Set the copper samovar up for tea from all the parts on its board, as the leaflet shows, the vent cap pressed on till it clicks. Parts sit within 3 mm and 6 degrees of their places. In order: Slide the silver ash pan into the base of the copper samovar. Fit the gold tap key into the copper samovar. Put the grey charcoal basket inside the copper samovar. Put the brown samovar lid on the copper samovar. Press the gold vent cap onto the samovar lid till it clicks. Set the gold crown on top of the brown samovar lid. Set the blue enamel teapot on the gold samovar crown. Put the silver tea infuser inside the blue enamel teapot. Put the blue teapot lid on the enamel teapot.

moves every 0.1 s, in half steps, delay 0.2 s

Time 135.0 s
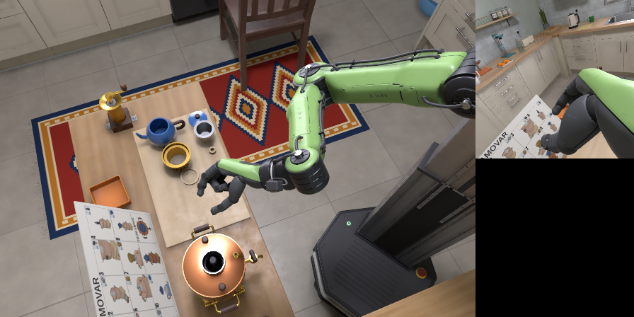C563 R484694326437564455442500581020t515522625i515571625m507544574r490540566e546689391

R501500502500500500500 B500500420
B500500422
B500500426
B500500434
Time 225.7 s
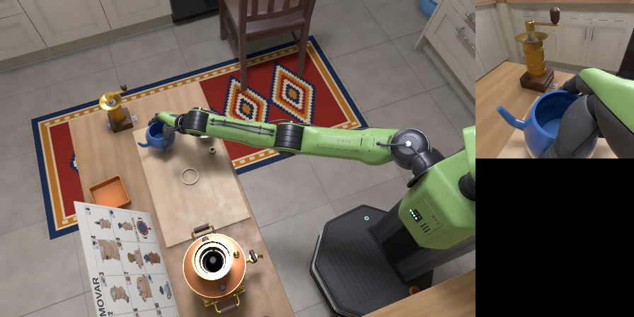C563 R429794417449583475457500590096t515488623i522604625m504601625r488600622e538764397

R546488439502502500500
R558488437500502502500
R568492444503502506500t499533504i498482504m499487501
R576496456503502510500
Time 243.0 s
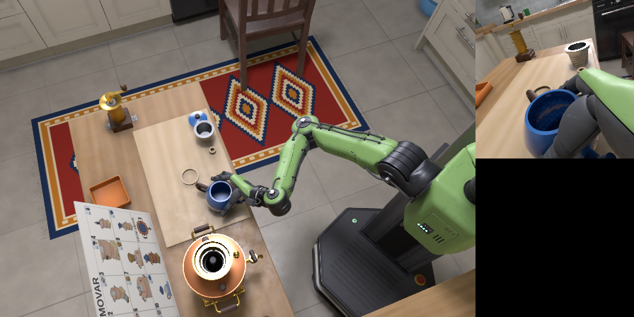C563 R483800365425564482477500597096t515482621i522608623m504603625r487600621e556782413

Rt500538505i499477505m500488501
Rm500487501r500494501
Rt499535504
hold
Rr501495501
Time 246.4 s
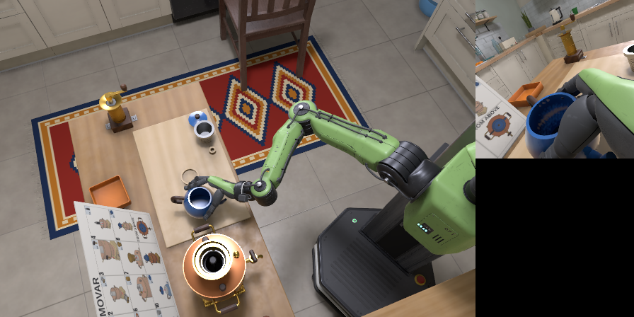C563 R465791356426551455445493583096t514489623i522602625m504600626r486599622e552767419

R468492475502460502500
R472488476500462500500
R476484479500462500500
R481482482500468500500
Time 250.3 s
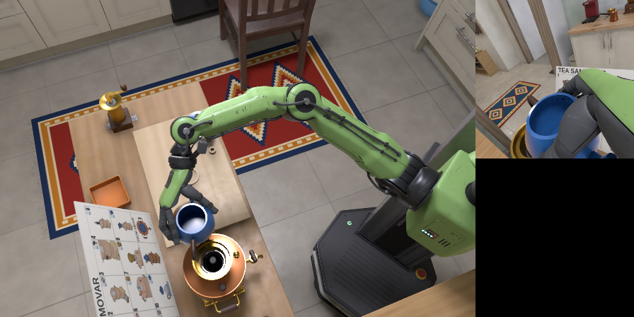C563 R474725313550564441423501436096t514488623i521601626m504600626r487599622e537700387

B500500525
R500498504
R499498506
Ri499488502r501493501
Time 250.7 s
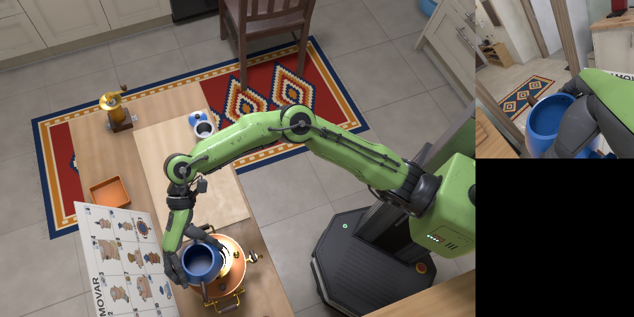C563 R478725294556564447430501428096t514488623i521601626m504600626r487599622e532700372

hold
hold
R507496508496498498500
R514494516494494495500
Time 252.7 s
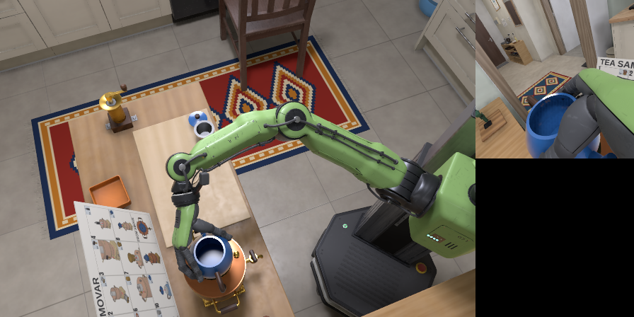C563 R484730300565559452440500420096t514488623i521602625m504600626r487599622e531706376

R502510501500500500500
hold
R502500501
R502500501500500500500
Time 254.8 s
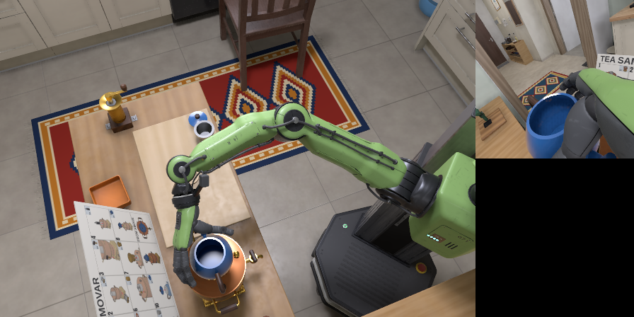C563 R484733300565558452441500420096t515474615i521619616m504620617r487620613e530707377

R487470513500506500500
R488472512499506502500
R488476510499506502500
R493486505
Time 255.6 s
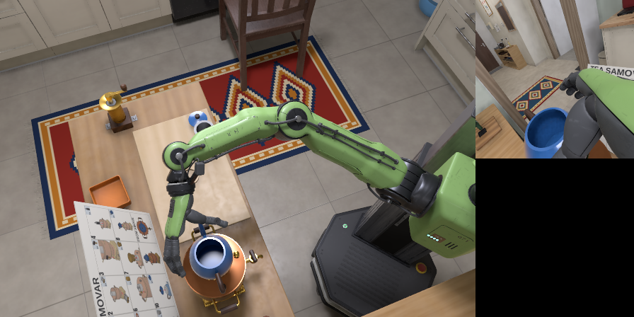C563 R480725303562559448436500423096t515474615i521620616m504620617r487620613e531705376

R483462516500508504500
R486466515497508505500
R490478511498504504500
hold
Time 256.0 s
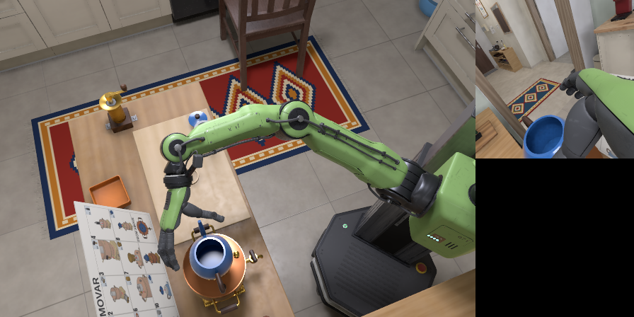C563 R477719305558560445433498426096t515474615i521620616m504620617r487620613e532703375

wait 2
Rm500499500
Rt500503503i498496503m500483503r500491503
Rt501507505i496491506m500446493r500459504
Rt500511507i495488507m501432471r501427479
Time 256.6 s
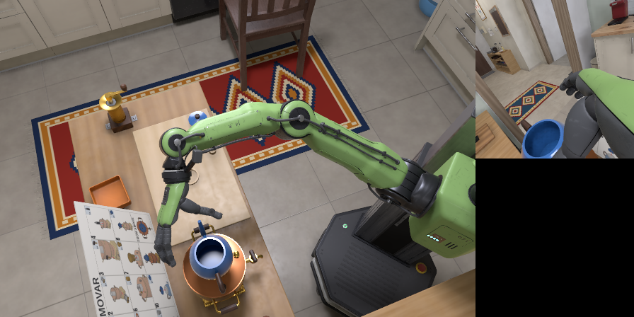C563 R476717306557561444432497427096t515474615i521620616m504620617r487620613e532702375

Rt500511505i496490505m502448458r502435454
Rt500507503m502477466
hold
Rm500498494r501499493
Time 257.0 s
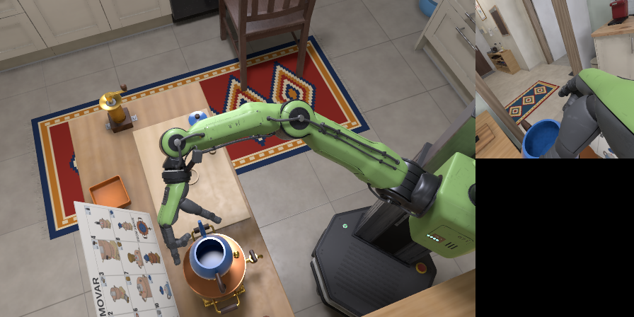C563 R476717306557560444432497427080t515484622i516608623m505550591r489548593e532702375

Rr501500494
R496500498499502502500t500507502i500495502
R487500498494506504500
R476498499488512505500
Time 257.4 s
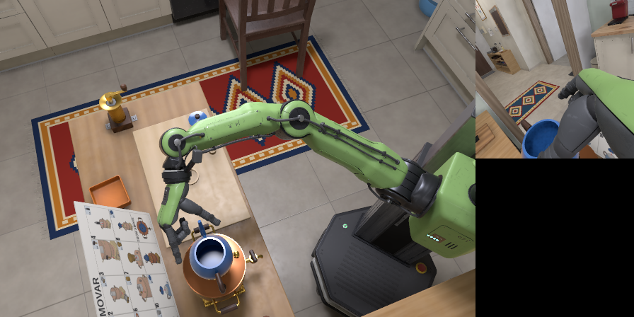C563 R476717306557560444432497427072t515488623i515606623m506543574r490540569e532702375

R464498500485516508500t500503501i500497501
R455500500481522511500t500507501i500493502m500500499r500500499
R450500502479524512500t500501500i500498500m501500500r499500500
R447500503477526511500t500507501i500493501m500500499r500500499
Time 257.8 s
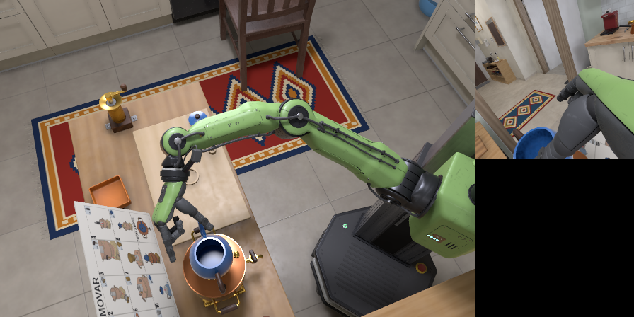C563 R471717306550558436427489433063t515494625i515601625m506543574r490540566e532705377

R447500503477528511500t500512502i500488502m500500497r500500497
R447502503479528510500t500514502i500489502
R447506503479530510500t500509501m500500497r500500497
R448508506479530510500m500500497r500500497
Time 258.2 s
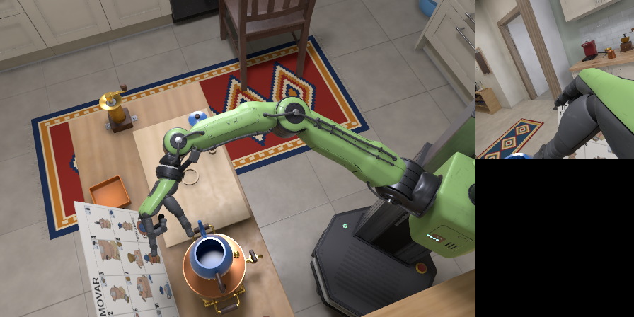C563 R460717306532550420417474450048t515502626i515588628m506543572r490540564e531711382

R450510506480530508500m500500497
R452510507481532506500i500501500m500500497r500500497
R454510506481532506500t500499500m500500497r500501497
R458512508482532505500t500498500i500502500m500500497
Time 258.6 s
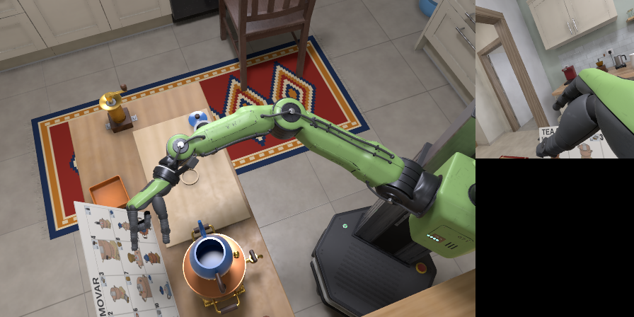C563 R448718307511539409411462473036t516511627i515583629m506543568r490540560e530718386

R459514511483534503500m500500497r500501498
R461516512485534504500m500501498r500501498
R465516512486534502500t500501500i500499500
R470518512487536500500t500502500i500498500m500501499r500501499
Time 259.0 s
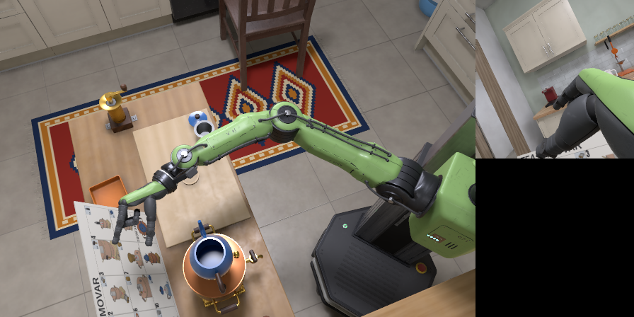C563 R438720309488527405409458499039t515510627i515584629m506543565r490542557e529727388

R471520513487536498500
R477522515488534496500
R478522518489534495500t500483497i500517497m500499511r500497510
R482524518492534494500
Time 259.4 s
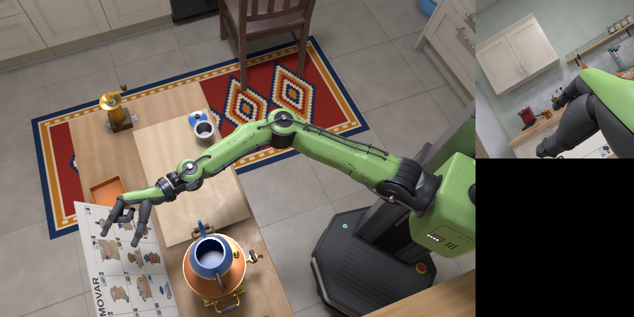C563 R430724311464518409413458526037t515511627i515583629m506545563r490543556e529736389

R488524519493534492500
R492526521492534489500
R496526522492534489500
R500528522495534488500
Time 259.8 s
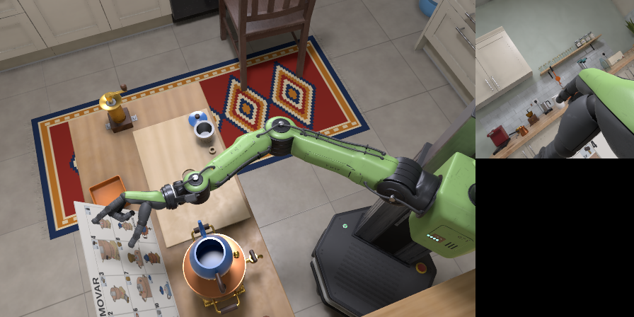C563 R426729316443515419420465549060t515496625i515599626m506543573r490540565e528744388

R504524520495530487500
R505520516496524489500
R505516512498518490500
R503510508499512493500
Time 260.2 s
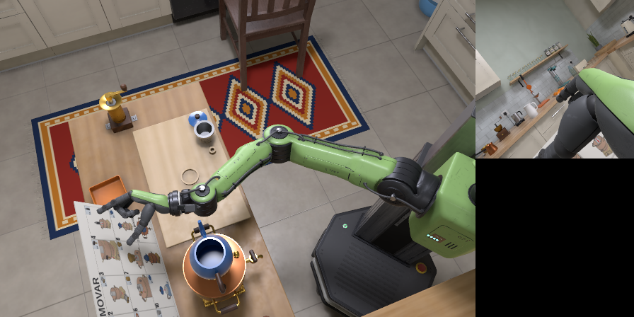C563 R425734321427517434432474568062t515494624i515599626m506544574r490540566e528751385

hold
hold
hold
hold
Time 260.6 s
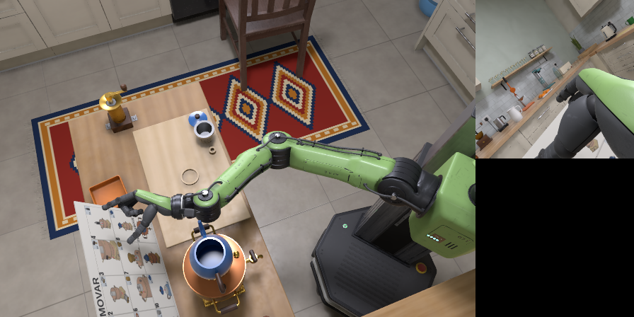C563 R425737323422520440437478575062t515494624i515599626m506544574r490540566e528755383

hold
B500500497
B500500489
B500500475
R501500503 B500500461
R500500504 B500500449
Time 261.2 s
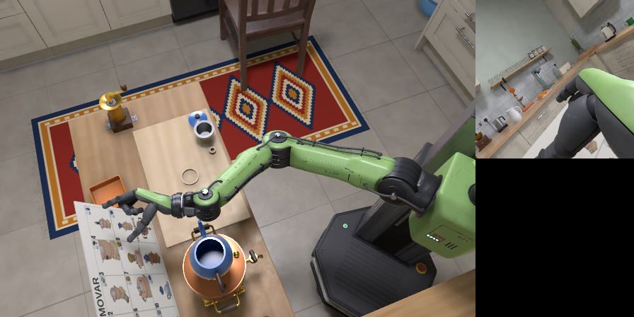C563 R425737325422520441438478575062t515494624i515599626m506544574r490540566e528755384

R500500504 B500500439
R501500503498500499500 B500500431
B500500425
R502498501500500500500 B500500423
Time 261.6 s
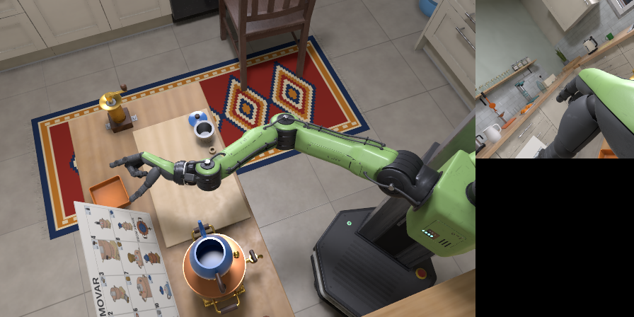C563 R425737357414520453449478583062t515494624i515599626m506544574r490540566e535754401

B500500421
R502498500 B500500422
B500500425
B500500432
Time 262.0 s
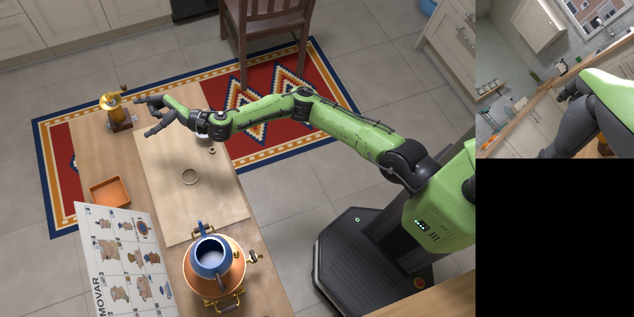C563 R433737406406520473469478592062t515494624i515599626m506544574r490540566e551754425

R500500498 B500500439
B500500450
B500500462
R499498496 B500500475
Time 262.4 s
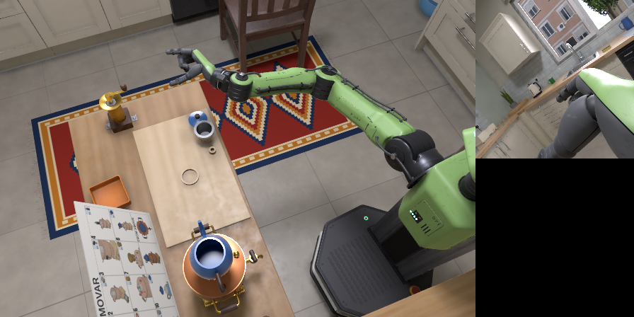C563 R449737445402519490486478597062t515494624i515599626m506544574r490540566e570753444

B500500488
R497498494
hold
R500500498
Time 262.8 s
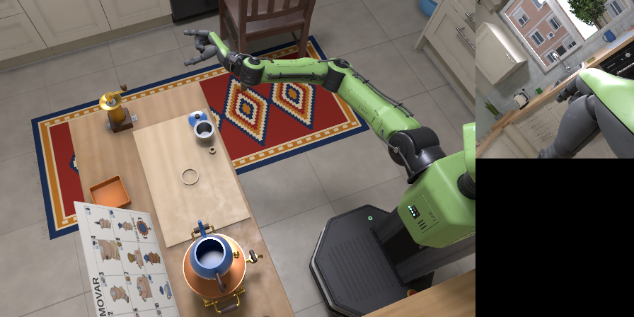C563 R460737465402520500496478597062t515494624i515599626m506544574r490540566e578754450

hold
hold
hold
R502512491497502496500
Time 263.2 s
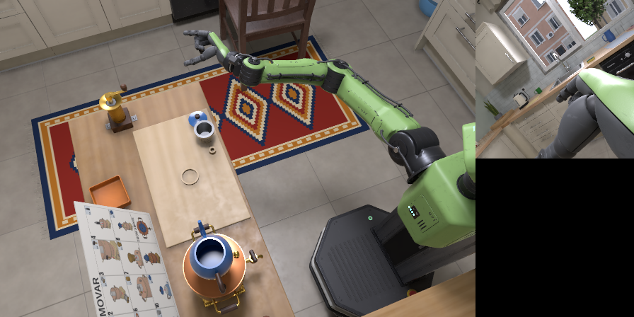C563 R460737464402520500496478598062t515494624i515599626m506544574r490540566e577755449

R506526480496506493500
R513542465493512487500
R519554453490514482500
R525562442489516476500
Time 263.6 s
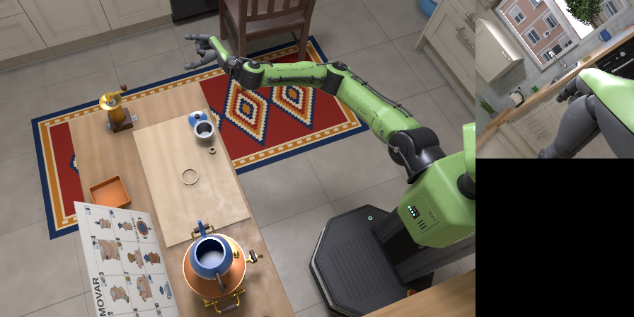C563 R461740462403523503498480598062t515494624i515599626m506544574r490540566e577756449

R532564437488516472500
R535562432488512470500
R537558431488510470500
R539558429488506470500
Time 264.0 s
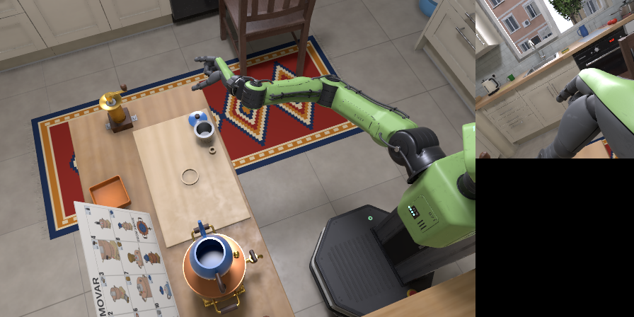C563 R467754450409541511506488599062t515494624i515599626m506544574r490540566e573766443

R539556429488504470500
R537558429490500469500
R530560433490494471500
R510564449494492479500
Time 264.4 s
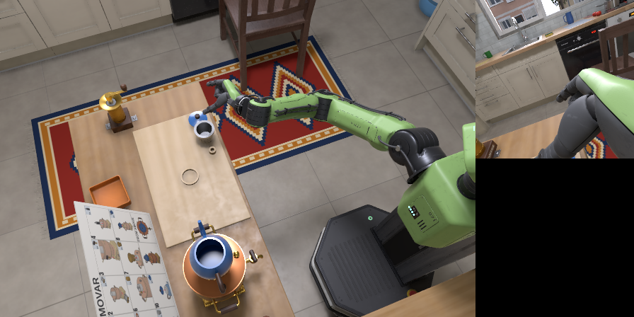C563 R475767435420560510508495600062t515494624i515599626m506544574r490540566e570776435

R492564469495490487500
R483554485498490492500
R482538493500492498500
R489520498
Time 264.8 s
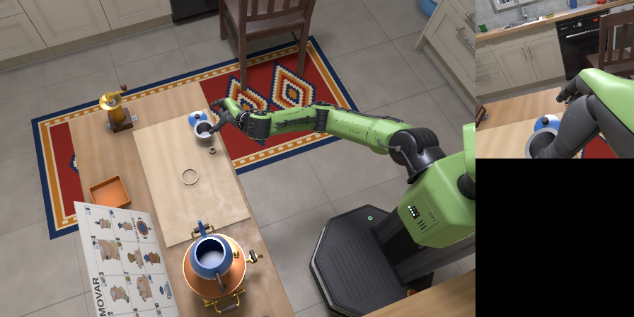C563 R477780426429570502502498600062t515494624i515599626m506544574r490540566e568783429

hold
R500500498500500500500
hold
R498500500
R492514500500498500500
R486528501498496500500
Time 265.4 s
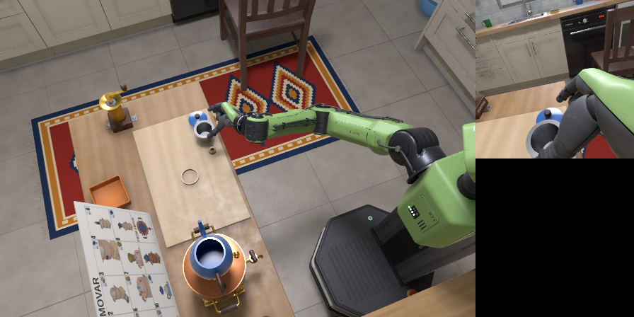C563 R475784426429571500499499600062t515494624i515599626m506544574r490540566e569785428

R480542500498494500500
R478546500498492500500
R480542500500492500500
R484530499500494500500
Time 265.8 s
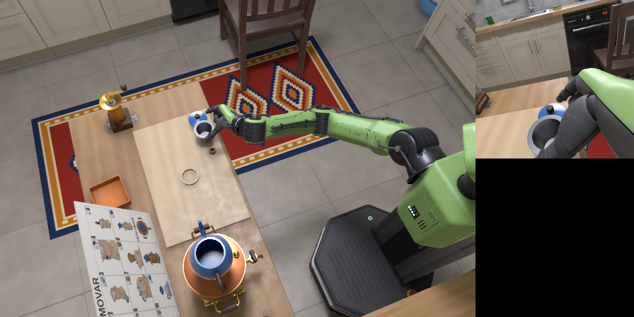C563 R473789426429570498496500600062t515494624i515599626m506544574r490540566e570787427

R491516498500496500500
hold
R500500500500500500500
R500498500t500505500i500497500
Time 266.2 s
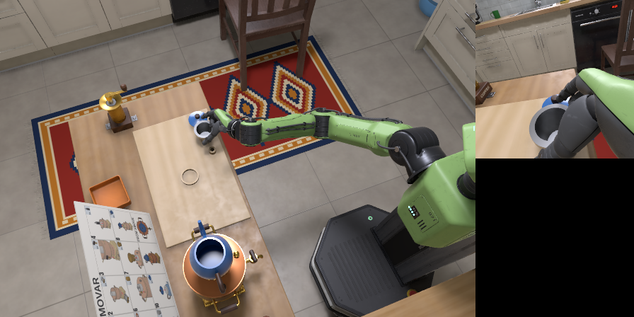C563 R469796425430571494492500600062t515494624i515599626m506544574r490540566e571789426

Ri500496500
Rt500505500i500496500
Rt499505500i499497500
Rt499505500i499496500
Rt500505500
Rt500505500i500497500
Rt500505500i500497500
